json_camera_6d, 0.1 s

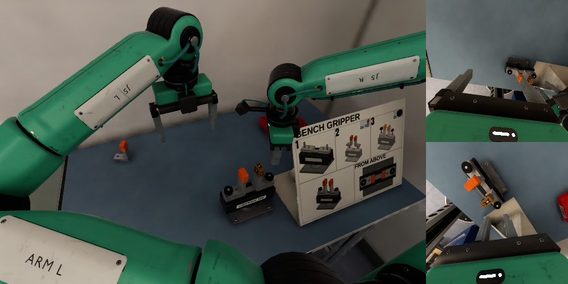R 167 36 589, 8 73 68, 10 -69 72, 30. L -59 -30 507, 2 72 70, 93 -26 24, 110. Base. Camera 648, -2 -72 -70
{"right": {"position": [0.167, 0.036, 0.589], "rotation": [-0.991, -0.012, 0.133, 0.105, -0.685, 0.721], "gripper": 0.030}, "left": {"position": [-0.059, -0.030, 0.507], "rotation": [-0.359, -0.644, 0.676, 0.933, -0.265, 0.244], "gripper": 0.110}, "base": [0.000, 0.000, 0.000]}

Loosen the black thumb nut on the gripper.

{"right": {"position": [0.166, 0.039, 0.593], "rotation": [-0.984, -0.047, 0.173, 0.158, -0.686, 0.711], "gripper": 0.030}, "left": {"position": [-0.059, -0.029, 0.507], "rotation": [-0.359, -0.644, 0.676, 0.933, -0.265, 0.243], "gripper": 0.110}, "base": [0.000, 0.000, 0.000]}
